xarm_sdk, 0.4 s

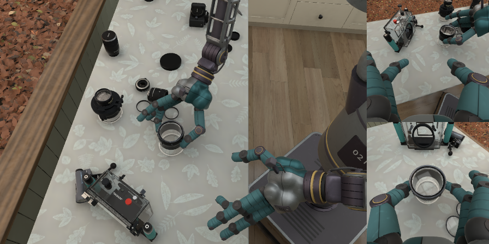R 573 -526 826, 76 22 -61, 28 -96 1, 89, tips 0 -61 231, 37 133 228, 0 57 234, -37 139 226. L 560 -225 944, 39 -71 -58, -87 -48 0, 125, tips 0 78 232, 37 -164 207, 0 -75 235, -37 -164 207. Camera 877 -60 1803, -32 -42 -85, -79 62 -1
right.set_servo_cartesian([573.2, -525.7, 826.4, 179.4, -52.4, 16.5])
right.set_gripper_position(377)
right.move_thumb(0.0, -61.0, 231.2)
right.move_index(36.8, 132.8, 227.7)
right.move_middle(0.0, 56.7, 233.9)
right.move_ring(-36.8, 138.7, 226.1)
left.set_servo_cartesian([560.0, -225.5, 943.6, -179.8, -54.2, -61.2])
left.set_gripper_position(526)
left.move_thumb(0.0, 78.1, 231.7)
left.move_index(36.8, -163.5, 207.3)
left.move_middle(0.0, -75.1, 234.7)
left.move_ring(-36.8, -163.6, 207.3)

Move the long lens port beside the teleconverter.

right.set_servo_cartesian([572.8, -526.3, 847.8, 179.6, -52.4, 16.3])
right.set_gripper_position(316)
right.move_thumb(0.0, -29.5, 225.4)
right.move_index(36.9, 123.8, 231.7)
right.move_middle(0.0, 8.7, 220.9)
right.move_ring(-36.9, 132.0, 228.8)
left.set_servo_cartesian([559.9, -225.6, 943.7, -179.8, -54.2, -61.2])
left.set_gripper_position(528)
left.move_thumb(0.0, 78.9, 231.8)
left.move_index(36.9, -163.9, 207.1)
left.move_middle(0.0, -76.0, 234.6)
left.move_ring(-36.9, -163.9, 207.1)
